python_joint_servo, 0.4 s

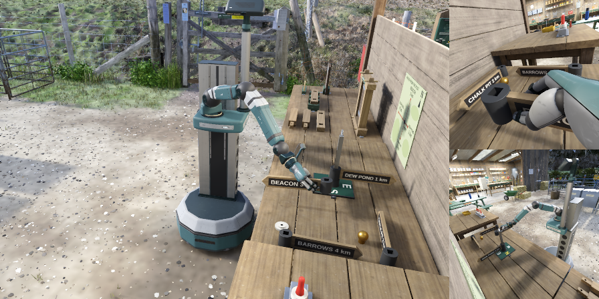R joints -48 64 70 -14 66, 576 625 118, -2 80 -60, 100 2 0, 8, tips 15 37 124, 21 60 125, 4 61 124. Torso joints 568. Base. Camera 1922 505 931, -87 -20 -44, -23 97 1
arm.servo_j([-0.835, 1.109, 1.217, -0.252, 1.146])
arm.gripper.move(0.008)
arm.move_thumb(0.015, 0.037, 0.124)
arm.move_index(0.021, 0.060, 0.125)
arm.move_middle(0.004, 0.061, 0.124)
torso.move(0.568)
base.move(0.000, 0.000, 0.000)

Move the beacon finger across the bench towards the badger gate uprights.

arm.servo_j([-0.834, 1.102, 1.226, -0.259, 1.148])
arm.gripper.move(0.000)
arm.move_thumb(0.022, 0.062, 0.113)
arm.move_index(0.020, 0.043, 0.118)
arm.move_middle(0.004, 0.053, 0.121)
base.move(-0.121, 0.007, -0.114)
